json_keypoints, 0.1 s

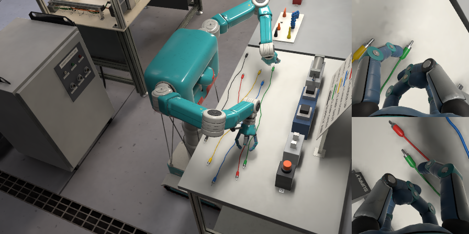R 427 -233 79, 7 -55 -83, -11 83 -55, 0, tips 0 11 105, 24 0 123, 0 -14 79, -23 0 123. L 358 401 79, -1 55 -84, -3 84 55, 0, tips 0 -14 101, 23 0 123, 0 15 78, -23 0 123. Base. Camera 754 -1122 1437, -41 52 -75, 88 45 -16
{"right": {"points": [418.4, -167.0, 179.0, 428.1, -240.9, 84.4, 426.0, -224.4, 73.3], "thumb": [0.0, 10.7, 105.1], "index": [23.6, 0.0, 122.9], "middle": [0.0, -13.9, 79.5], "ring": [-23.2, 0.0, 123.1]}, "left": {"points": [359.1, 335.0, 180.0, 357.3, 408.9, 84.9, 358.0, 392.1, 74.0], "thumb": [0.0, -14.0, 100.5], "index": [23.4, 0.0, 122.9], "middle": [0.0, 14.6, 78.4], "ring": [-23.4, 0.0, 122.9]}, "base": [0.0, 0.0, 0.000]}

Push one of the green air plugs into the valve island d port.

{"right": {"points": [418.6, -167.2, 163.0, 428.6, -240.9, 68.3, 426.5, -224.4, 57.3], "thumb": [0.0, 23.6, 86.4], "index": [23.5, 0.0, 122.9], "middle": [0.0, -17.4, 79.7], "ring": [-23.7, 0.0, 123.0]}, "left": {"points": [358.3, 335.5, 163.5, 357.0, 409.3, 68.4, 357.6, 392.5, 57.5], "thumb": [0.0, -23.3, 85.3], "index": [23.3, 0.0, 123.0], "middle": [0.0, 17.2, 79.4], "ring": [-23.3, 0.0, 123.0]}, "base": [0.2, 0.0, 0.000]}
